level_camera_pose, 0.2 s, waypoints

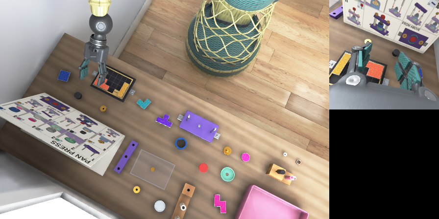R -302 1030 371, -28 66 -70, -93 0 37, 69. Camera 1933, 0 98 22, 100 0 0
R424758343472566430407500537069

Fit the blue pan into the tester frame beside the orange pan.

R412758345475568431406500534068
